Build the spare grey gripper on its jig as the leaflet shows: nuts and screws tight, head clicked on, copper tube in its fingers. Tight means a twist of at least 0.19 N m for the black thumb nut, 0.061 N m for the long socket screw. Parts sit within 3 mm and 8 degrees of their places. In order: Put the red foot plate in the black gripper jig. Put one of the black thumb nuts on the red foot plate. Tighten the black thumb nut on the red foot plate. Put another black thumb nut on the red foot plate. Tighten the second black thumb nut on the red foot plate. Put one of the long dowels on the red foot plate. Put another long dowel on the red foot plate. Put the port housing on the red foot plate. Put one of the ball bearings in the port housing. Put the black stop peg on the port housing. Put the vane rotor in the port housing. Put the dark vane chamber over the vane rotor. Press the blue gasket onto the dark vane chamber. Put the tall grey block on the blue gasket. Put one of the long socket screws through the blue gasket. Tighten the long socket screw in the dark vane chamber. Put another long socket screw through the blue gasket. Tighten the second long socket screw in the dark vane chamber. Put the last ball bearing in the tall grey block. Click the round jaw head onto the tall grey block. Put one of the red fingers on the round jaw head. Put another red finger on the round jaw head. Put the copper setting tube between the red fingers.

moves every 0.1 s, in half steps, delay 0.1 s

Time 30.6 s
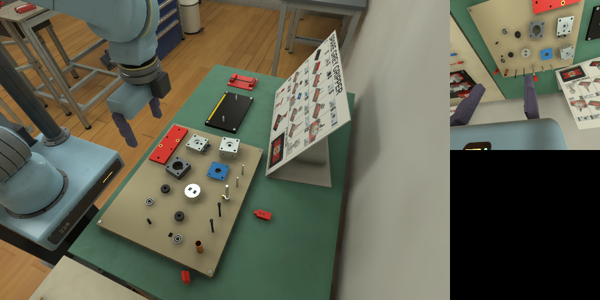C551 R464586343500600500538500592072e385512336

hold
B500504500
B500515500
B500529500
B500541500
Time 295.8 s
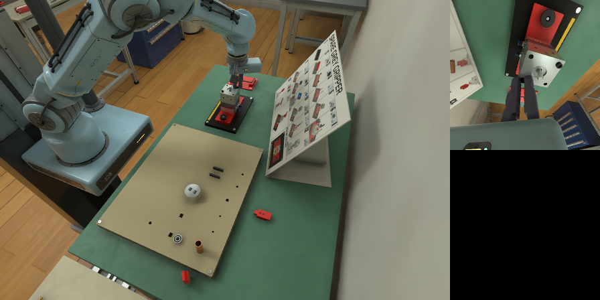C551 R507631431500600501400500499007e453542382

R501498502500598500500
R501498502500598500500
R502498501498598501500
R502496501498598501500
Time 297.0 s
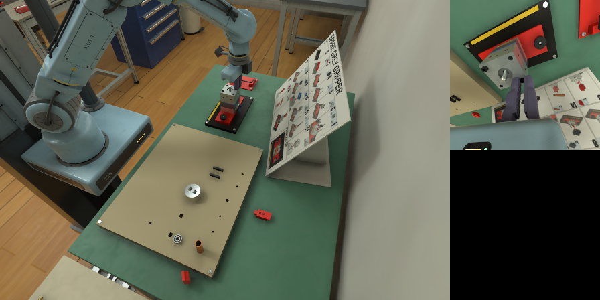C551 R509631431500600500562500579007e447537399

R501494498500596500500
R501494498502598499500
R501494498502596499500
R501494498500598500500
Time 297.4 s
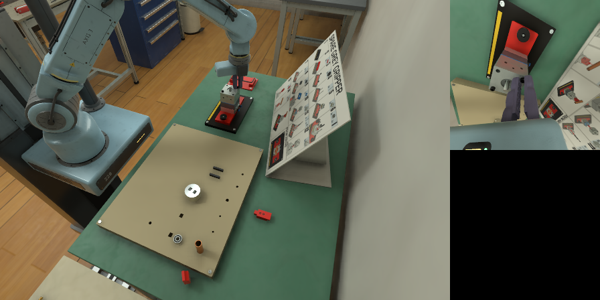C551 R509631431499600500599501515007e445537405

R499494498500598500500e489498520
R499494498502596499500
R499494498502592499500
R499494498499572498500
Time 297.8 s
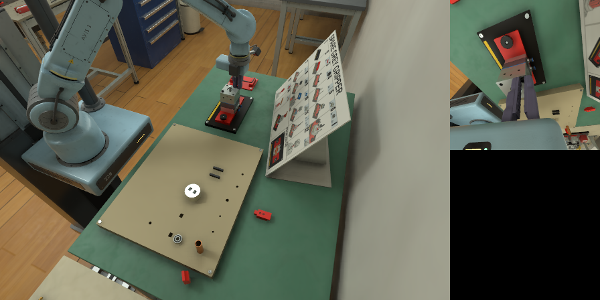C551 R509631430499600501583501445007e443537410

R499496498499538498500
R499496498500514500500
hold
hold
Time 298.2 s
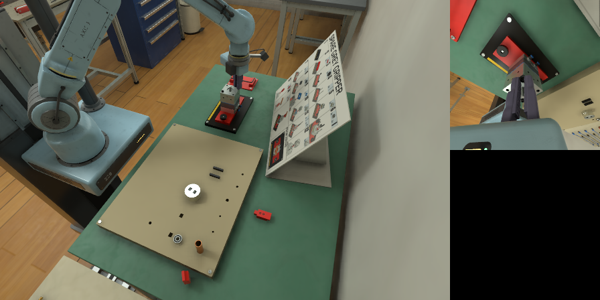C551 R509631430499600500559501419007e441537413

R500496500500500500514
R500496500500500500506
hold
hold
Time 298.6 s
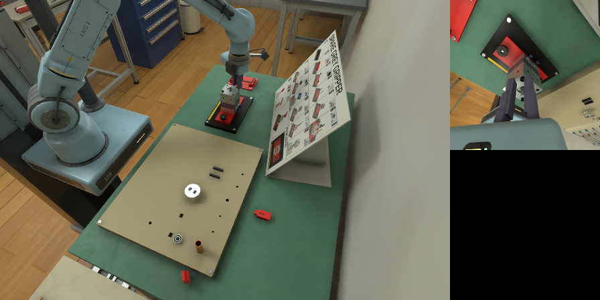C551 R509631430500600501559501419016e441537413

R499498498
R500478494
R504460484
R505464448500494500500
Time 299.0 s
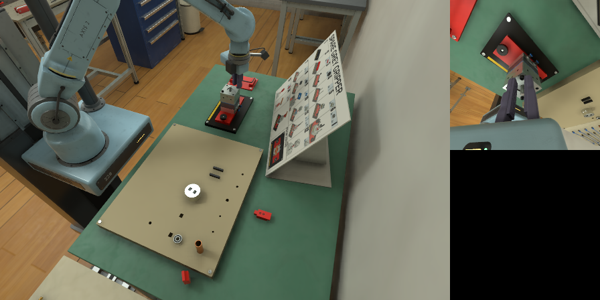C551 R509629429499600500559501419013e440536413

R508480408500490500517
R509490389500488500500
R507494389500486500500
R507498389500486500500
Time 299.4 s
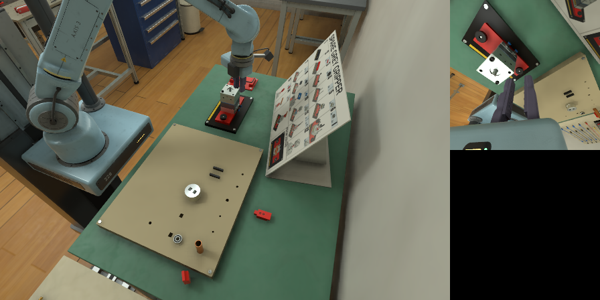C551 R510623412500600501564501423023e439532404

R507498389500488500500
R503496391498488501500
R499496392498488501500
R494496389500488500500
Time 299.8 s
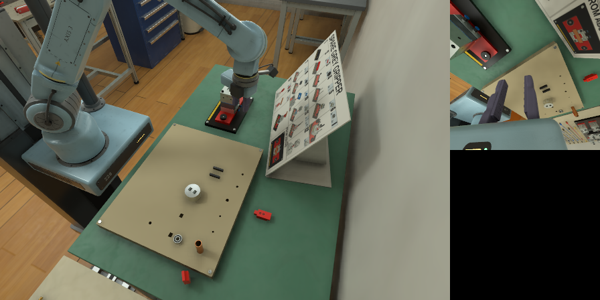C551 R512622388500600501571501430030e441531392

R486496389500488500500
R477496394500486500500
R470496394500486500500
R465496396498488501500
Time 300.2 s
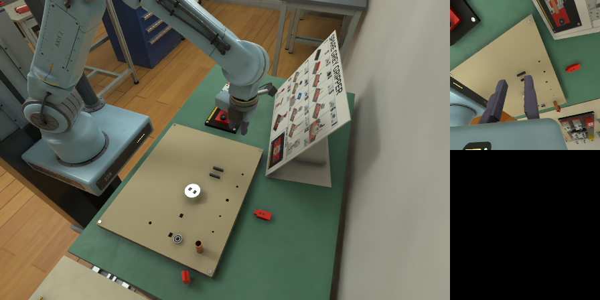C551 R509622364500600501578501438030e440530380

R456496401498488501500
R449496405500486500500e472488448
R442496405500486500500
R437496408501488502500
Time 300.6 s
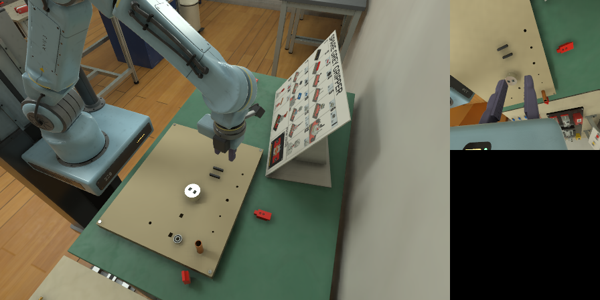C551 R500621342500600501584500446030e435528369

R434494411501488502500
R432496412500488500500
R432500412498488501500
R436512417498488501500
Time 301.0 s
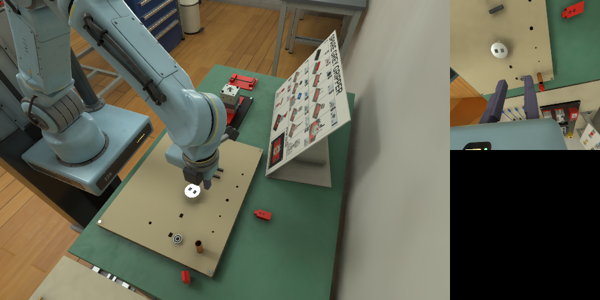C551 R485620322500600501589501455030e428525360

R442528425500488500500
R459552446500492500500
R476572468
R490586486
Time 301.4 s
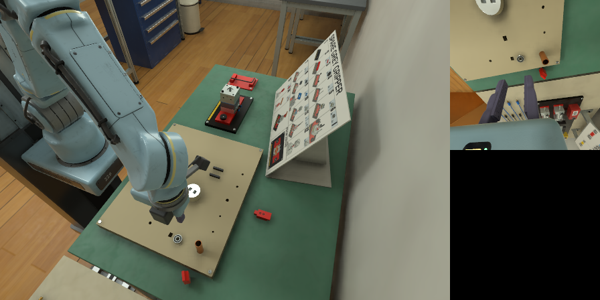C551 R473626306500600501593500462030e425527351

R497584497
R500566500
R500542500
R500522500
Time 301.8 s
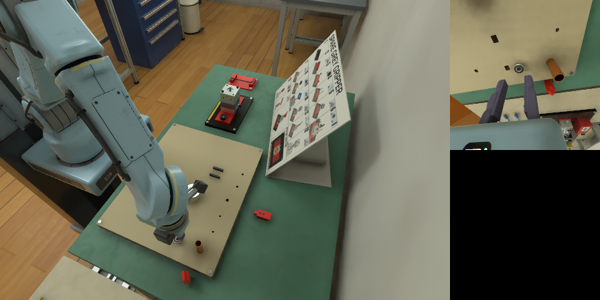C551 R472644304500600501593500462030e432534344

R500510500
hold
hold
R501514502
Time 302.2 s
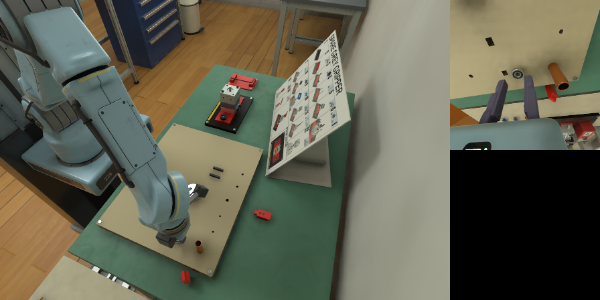C551 R472647304500600501593500462030e433535343

R501526504
R501520504501500502500
R501508502
hold
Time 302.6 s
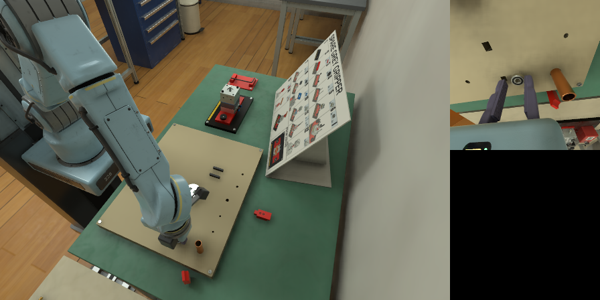C551 R472650304499600501593501462030e435537342

hold
R500500500500500500470
hold
hold
